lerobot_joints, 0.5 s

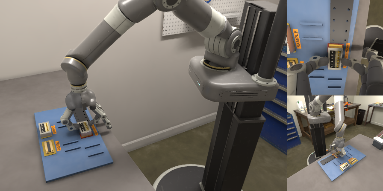R joints -34 52 -33 96 23 53 132, 622 97 913, -3 -1 -100, -95 -30 3, 33, tips 0 -29 158, 30 95 176, 0 27 160, -30 96 176. Torso joints 856. Base. Camera 514 966 1566, -13 -85 -51, -99 12 4
{"j1.pos": -33.8, "j2.pos": 52.4, "j3.pos": -32.8, "j4.pos": 95.7, "j5.pos": 23.2, "j6.pos": 52.6, "j7.pos": 132.2, "grip.pos": 22, "thumb_x.pos": 0.0, "thumb_y.pos": -29.4, "thumb_z.pos": 157.6, "index_x.pos": 30.3, "index_y.pos": 95.2, "index_z.pos": 176.2, "middle_x.pos": 0.0, "middle_y.pos": 26.9, "middle_z.pos": 159.7, "ring_x.pos": -30.3, "ring_y.pos": 95.6, "ring_z.pos": 176.1, "t1.pos": 855.8, "forward.pos": 0.0, "left.pos": 0.0, "turn_left.pos": 0.0}

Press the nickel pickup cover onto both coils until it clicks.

{"j1.pos": -33.0, "j2.pos": 54.2, "j3.pos": -31.9, "j4.pos": 94.8, "j5.pos": 24.1, "j6.pos": 52.0, "j7.pos": 131.9, "grip.pos": 12, "thumb_x.pos": 0.0, "thumb_y.pos": -16.9, "thumb_z.pos": 152.3, "index_x.pos": 30.3, "index_y.pos": 95.3, "index_z.pos": 176.1, "middle_x.pos": 0.0, "middle_y.pos": 5.0, "middle_z.pos": 150.6, "ring_x.pos": -30.3, "ring_y.pos": 95.3, "ring_z.pos": 176.3, "t1.pos": 854.3, "forward.pos": 0.1, "left.pos": 0.0, "turn_left.pos": 0.0}
